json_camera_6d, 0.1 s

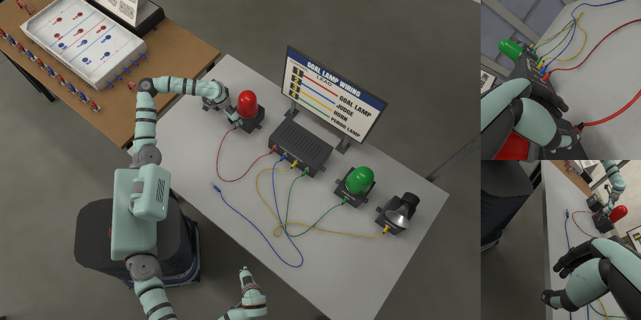R 21 449 1319, 7 39 92, -24 -89 40, 28, tips 13 19 104, 18 60 105, 4 60 106. L -26 -167 1662, 13 44 89, -75 -55 38, 28, tips 13 -19 105, 18 -60 105, 3 -60 106. Base. Camera 1526, -3 -41 -91
{"right": {"position": [0.021, 0.449, 1.319], "rotation": [-0.968, 0.248, -0.033, -0.240, -0.886, 0.397], "gripper": 0.028, "thumb": [0.013, 0.019, 0.104], "index": [0.018, 0.060, 0.105], "middle": [0.004, 0.060, 0.106]}, "left": {"position": [-0.026, -0.167, 1.662], "rotation": [-0.653, 0.711, -0.263, -0.747, -0.546, 0.379], "gripper": 0.028, "thumb": [0.013, -0.019, 0.105], "index": [0.018, -0.060, 0.105], "middle": [0.003, -0.060, 0.106]}, "base": [0.000, 0.000, 0.000]}

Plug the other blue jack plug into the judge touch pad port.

{"right": {"position": [0.001, 0.450, 1.325], "rotation": [-0.920, 0.381, -0.094, -0.386, -0.840, 0.381], "gripper": 0.028, "thumb": [0.013, 0.019, 0.104], "index": [0.018, 0.059, 0.105], "middle": [0.004, 0.060, 0.105]}, "left": {"position": [-0.040, -0.167, 1.633], "rotation": [-0.653, 0.709, -0.265, -0.747, -0.546, 0.379], "gripper": 0.028, "thumb": [0.013, -0.019, 0.105], "index": [0.018, -0.059, 0.105], "middle": [0.003, -0.060, 0.106]}, "base": [0.000, 0.000, 0.000]}
